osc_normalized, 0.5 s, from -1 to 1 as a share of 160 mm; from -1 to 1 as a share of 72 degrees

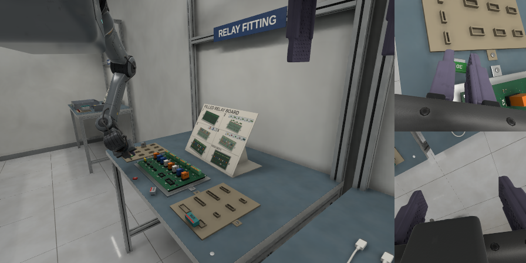R 329 -359 462, 0 0 -100, 0 -100 0, 94. L 113 531 53, 27 74 -61, 94 -7 33, 18. Base. Camera 115 -525 443, 31 91 -28, 94 -34 -4

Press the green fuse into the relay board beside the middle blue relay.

[0.000, 0.000, 0.000, 0.000, 0.000, 0.000, -1.00, 0.243, 0.027, 0.081, -0.289, -0.317, 0.237, 1.00, 0.000, 0.000, 0.000]
